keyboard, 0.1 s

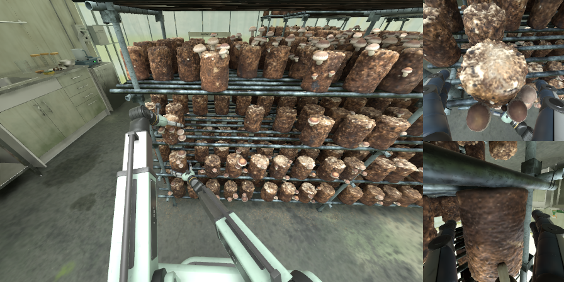R -224 805 687, -60 14 79, -79 1 -61, 126, tips 0 -76 146, 12 74 147, -12 74 147. L -244 425 673, 14 65 75, 98 0 -18, 126, tips 0 82 141, 12 -81 142, -12 -82 142. Camera 1400, 0 63 78, 100 0 0

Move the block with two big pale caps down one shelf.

R> d6 r3 s15 k1 x1 L> d6 r17 s14 i2 e1
